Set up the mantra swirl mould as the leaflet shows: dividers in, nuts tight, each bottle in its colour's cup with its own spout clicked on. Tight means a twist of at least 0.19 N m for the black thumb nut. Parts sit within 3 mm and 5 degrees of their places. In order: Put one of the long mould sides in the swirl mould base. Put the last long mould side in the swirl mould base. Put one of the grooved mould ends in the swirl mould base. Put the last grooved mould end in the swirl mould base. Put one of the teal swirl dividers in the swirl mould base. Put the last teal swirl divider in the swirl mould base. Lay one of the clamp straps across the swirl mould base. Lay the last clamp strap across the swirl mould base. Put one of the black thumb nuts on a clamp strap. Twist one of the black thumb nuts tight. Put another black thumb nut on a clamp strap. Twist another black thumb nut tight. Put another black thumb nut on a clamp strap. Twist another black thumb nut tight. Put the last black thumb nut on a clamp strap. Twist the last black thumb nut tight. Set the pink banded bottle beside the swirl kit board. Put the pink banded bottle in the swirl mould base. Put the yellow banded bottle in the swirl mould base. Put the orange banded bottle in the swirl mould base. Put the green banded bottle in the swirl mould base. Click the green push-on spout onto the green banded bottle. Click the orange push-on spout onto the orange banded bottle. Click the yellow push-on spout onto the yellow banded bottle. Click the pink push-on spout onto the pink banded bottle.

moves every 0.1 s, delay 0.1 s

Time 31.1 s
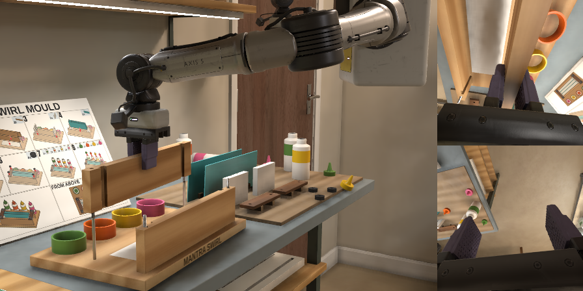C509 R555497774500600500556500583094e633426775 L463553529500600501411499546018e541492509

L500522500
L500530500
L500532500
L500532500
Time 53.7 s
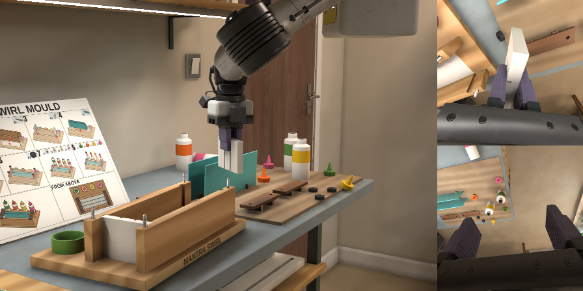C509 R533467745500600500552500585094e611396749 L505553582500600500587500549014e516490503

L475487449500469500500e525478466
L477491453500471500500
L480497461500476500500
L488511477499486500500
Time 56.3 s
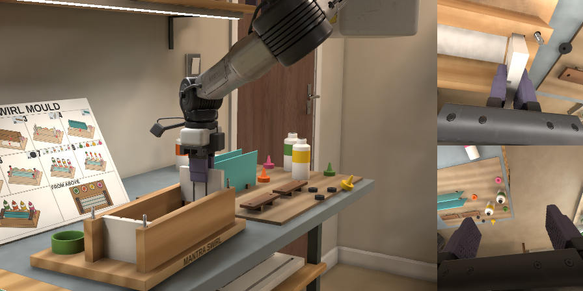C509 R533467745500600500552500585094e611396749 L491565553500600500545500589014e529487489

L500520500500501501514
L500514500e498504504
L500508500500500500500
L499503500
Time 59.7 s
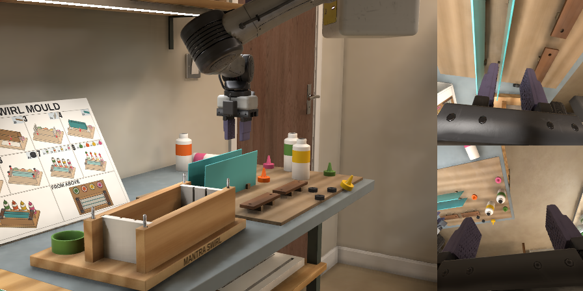C509 R533467745500600500552500585094e611396749 L512554625500600500584500446034e496492546

L500500500
L500502500
L496512502
L492524504
L492531505
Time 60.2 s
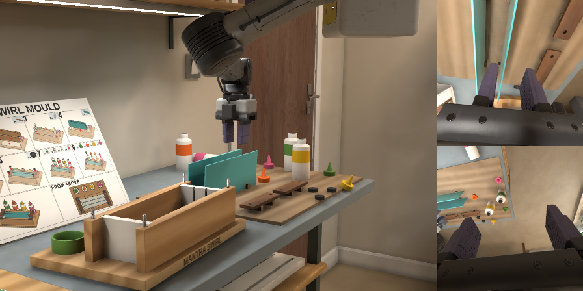C509 R533467745500600500552500585094e611396749 L511557625500600500584500446034e497493546

L494532503
L497528501
L499522500
L500512500
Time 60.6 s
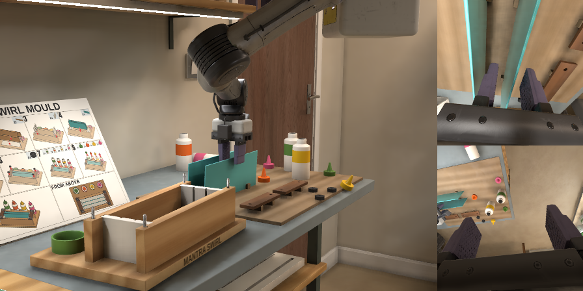C509 R533467745500600500552500585094e611396749 L508571626500600500584500446034e500499549

hold
hold
L500500500500500500466
hold
hold
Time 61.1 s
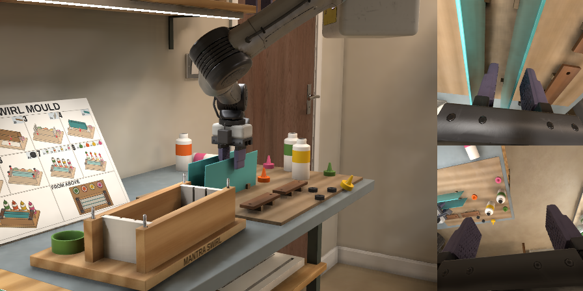C509 R533467745500600500552500585094e611396749 L508573626500600500584500446033e501501549

hold
hold
hold
hold
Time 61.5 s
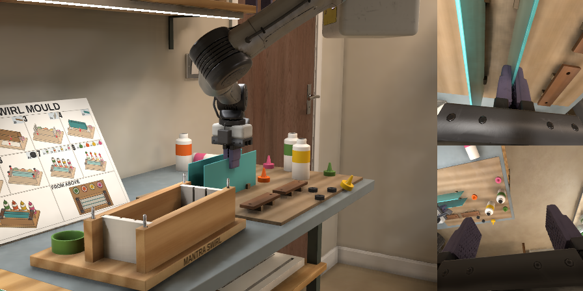C509 R533467745500600500552500585094e611396749 L508573626500600500584500446003e501501549

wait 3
L500495500
L500489500
L499480500
L499470500
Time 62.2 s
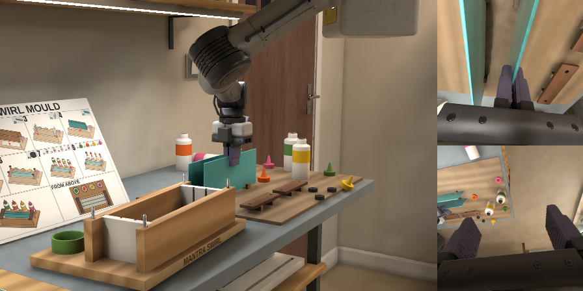C509 R533467745500600500552500585094e611396749 L509571626500600500584500446003e500500549

L499456497e487476494
L497447492
L492455480500499500500
L488469466
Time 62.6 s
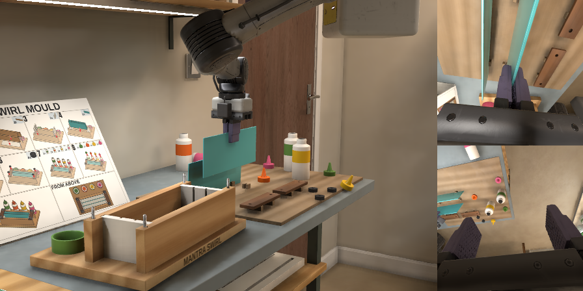C509 R533467745500600500552500585094e611396749 L508552625499600500584501446003e495490545

L484481454
L480488447500498499500
L479491443
L479492441499499500500
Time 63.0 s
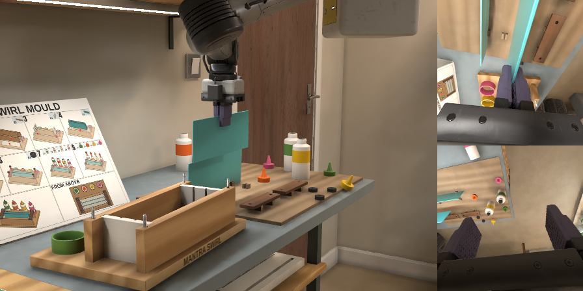C509 R533467745500600500552500585094e611396749 L501542606500600501586501448003e497481526

L479492441499498501500
L479492441500498500500
L479492441e528478457
L478492441500498500500e529478461
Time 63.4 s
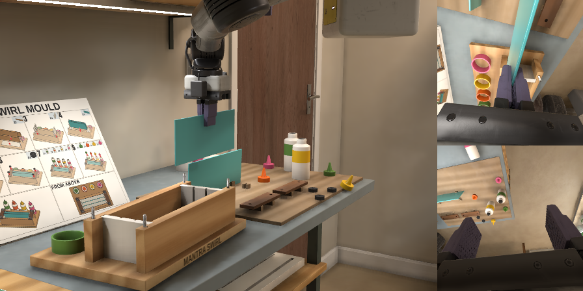C509 R533467745500600500552500585094e611396749 L492539580500600501587500450003e507473502

L478492441
L479492441499498500500
L479492442
L479492443500499500500
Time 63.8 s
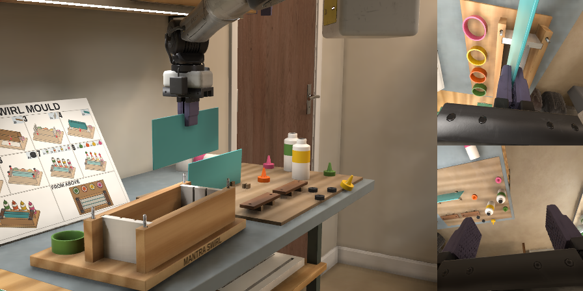C509 R533467745500600500552500585094e611396749 L482535554500600500588500452003e521464486

L481495447500498500500
L483500453
L487513466e508498495
L491525477
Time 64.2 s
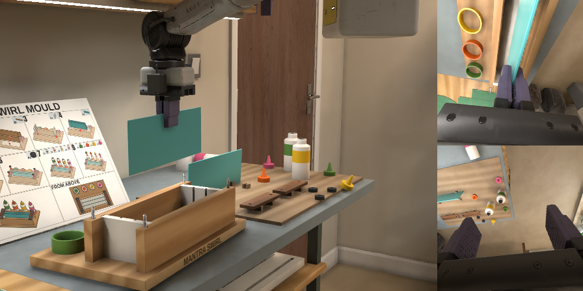C509 R533467745500600500552500585094e611396749 L474533531500600501589500454003e531461479

L496530489
L500529497
L500520501
L500511500
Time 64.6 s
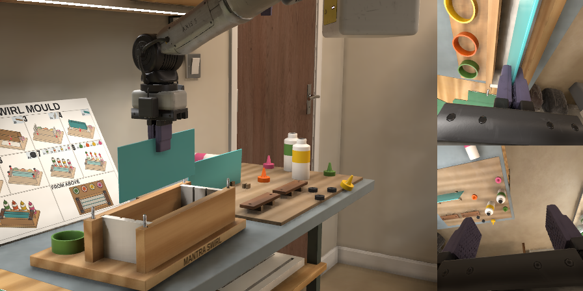C509 R533467745500600500552500585094e611396749 L472544525500600500589500454003e530464480

L500504500
hold
hold
hold
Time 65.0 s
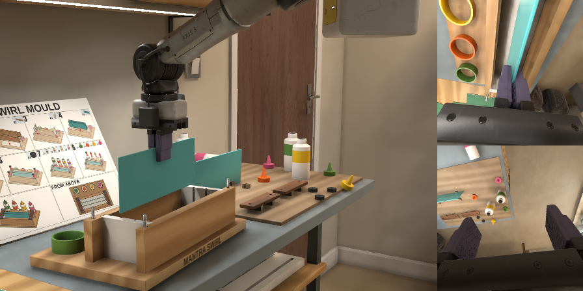C509 R533467745500600500552500585094e611396749 L472548525500600500589500454003e530465480

L500504501
L500507502
L501508501
L500507500
L500504500
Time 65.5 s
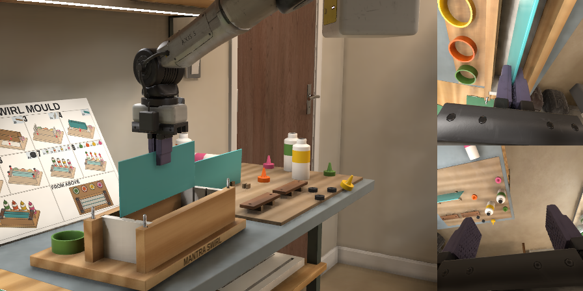C509 R533467745500600500552500585094e611396749 L472551525500600500589500454003e529467481

hold
L500500500
hold
L500501500
L500508500
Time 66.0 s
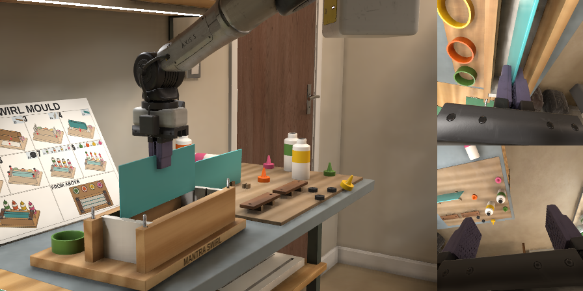C509 R533467745500600500552500585094e611396749 L472552525500600500589500454003e529467481

L500517500
L500524500
L500527500
L500525500500499501500e493508507
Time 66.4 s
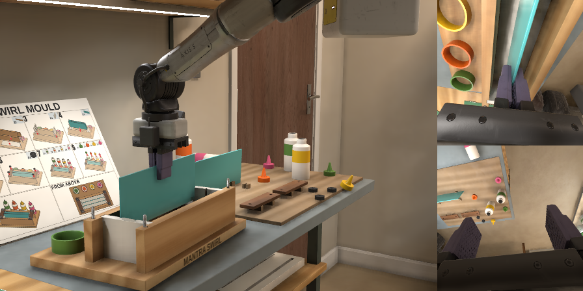C509 R533467745500600500552500585094e611396749 L472557525500600500589500454003e527470483

L500520500500499501513e496507505
L500513500e497506504
L500509500
hold
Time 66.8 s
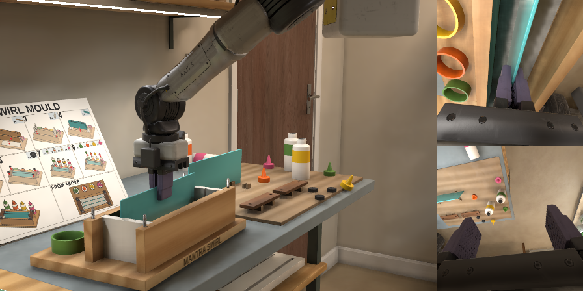C509 R533467745500600500552500585094e611396749 L472568525500600500589500455008e525474486

hold
hold
hold
hold
L500495500
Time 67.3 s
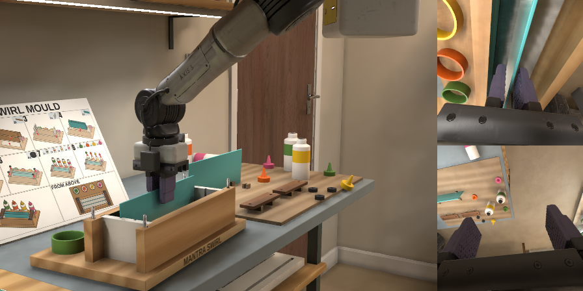C509 R533467745500600500552500585094e611396749 L472569525500600500589501455016e525474486

L500489500
L500481499
L501474502500500500519
L504470516500501500500
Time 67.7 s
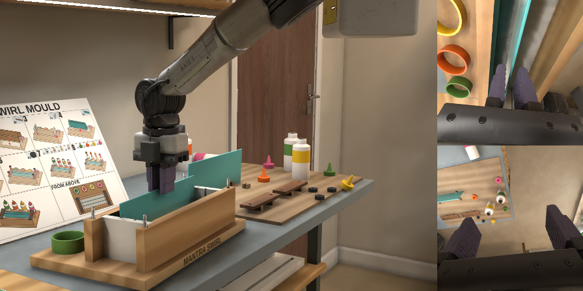C509 R533467745500600500552500585094e611396749 L472563525500600500589500455016e526472485

L509471534
L513480547
L515490554500501499500
L516494560500502499500e476508521
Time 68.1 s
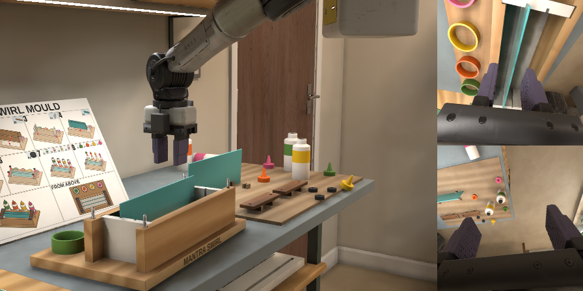C509 R533467745500600500552500585094e611396749 L476552541499600500589501454035e525469484

L517495563500502500500e472508526
L518495563e471510531
L518495563500502500500e471512535
L518495564e471514540
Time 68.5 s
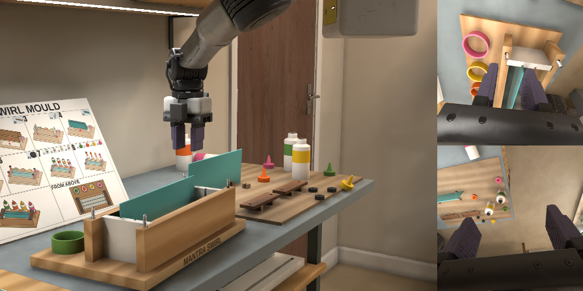C509 R533467745500600500552500585094e611396749 L484550569499600500588500452035e513473496

L518495563501501499500e473514544
L518495563501502499500
L517495563500502500500
L518495563
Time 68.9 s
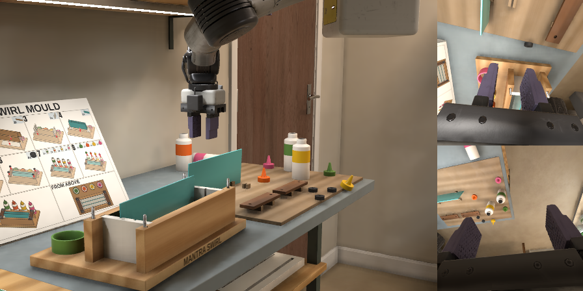C509 R533467745500600500552500585094e611396749 L490548593500600500586500450035e501479515

L517495562500501500500
L516496557500502500500
L514500550
L510512536e497509537
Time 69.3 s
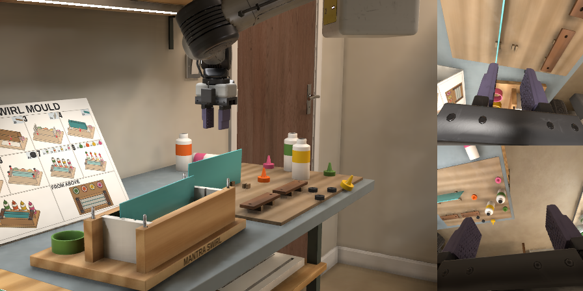C509 R533467745500600500552500585094e611396749 L499546623500600500585500448035e494485540

L507522523e502512525
L503519511
L501512503501501500500
hold
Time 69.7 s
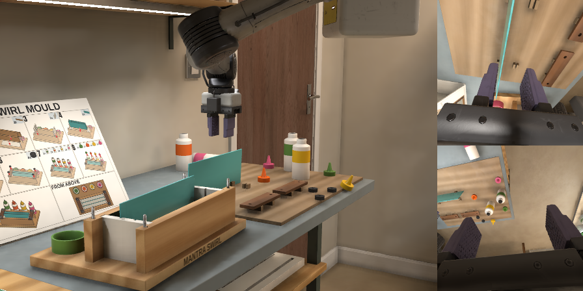C509 R533467745500600500552500585094e611396749 L501553632500600500585500447035e494490552

L500502499500500500500
hold
L500500500
L499501501
L496512503
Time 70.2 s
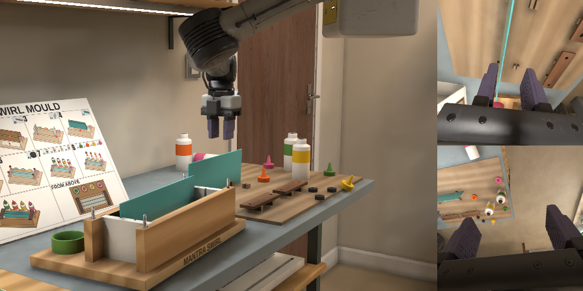C509 R533467745500600500552500585094e611396749 L501554631500600500585500447035e495490552

L493523504
L493531504
L494533503
L497529502
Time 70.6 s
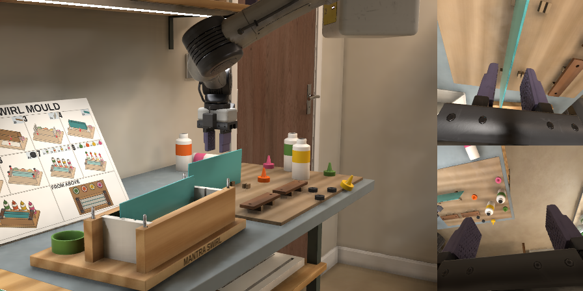C509 R533467745500600500552500585094e611396749 L498565633500600500585500447035e496494554

L499521501
L500512500
hold
hold
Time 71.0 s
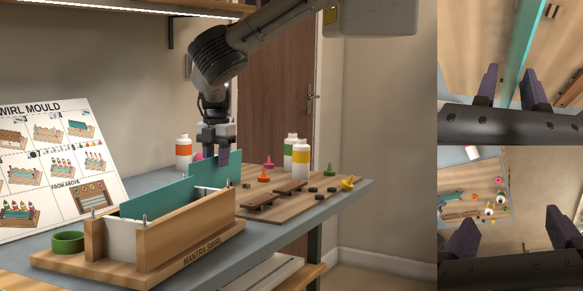C509 R533467745500600500552500585094e611396749 L498573633500600500585500447035e499499556

L499500500500500500465
hold
hold
hold
hold
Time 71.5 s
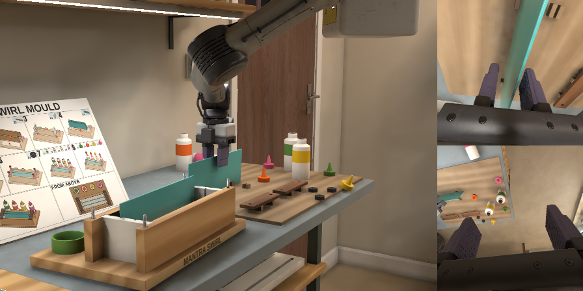C509 R533467745500600500552500585094e611396749 L498573633500600500585500447028e499499556

hold
hold
hold
L500500500
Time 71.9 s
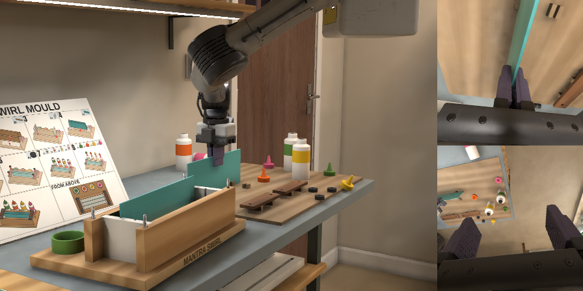C509 R533467745500600500552500585094e611396749 L498573633500600500585500447003e499499556

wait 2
L500495500
L500489500
L500478500
L500469498
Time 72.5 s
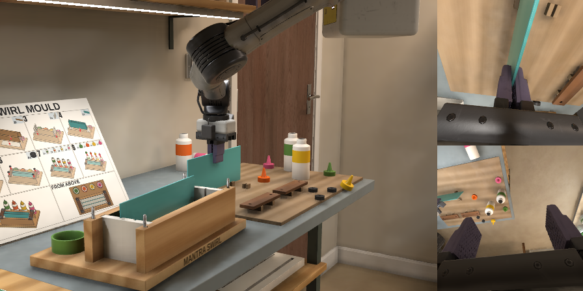C509 R533467745500600500552500585094e611396749 L498569633500600500585500447003e499498556

L498458490e488476486
L496452480
L493463467
L492479456500499500500
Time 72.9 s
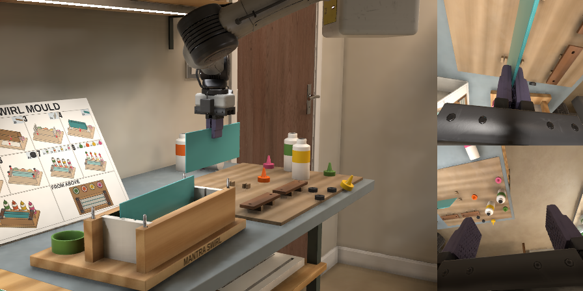C509 R533467745500600500552500585094e611396749 L497551627499600501585501447003e494489549

L491486446
L490488441499498500500
L489489438
L489489438500499499500
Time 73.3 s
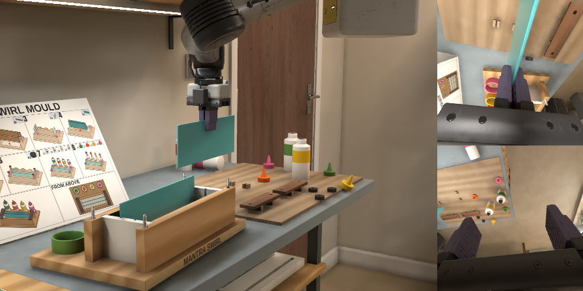C509 R533467745500600500552500585094e611396749 L493545603499600500586501449003e497481527

L489489438500498499500e524478445
L488489438e527477449
L489489438500499500500e531478453
L489489437500498500500
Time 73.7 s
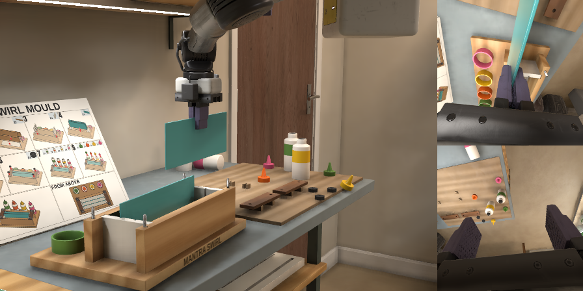C509 R533467745500600500552500585094e611396749 L488540576500600500587500450003e507472503

L489489438
L489489438499499500500
L489489438499498500500
L489490439
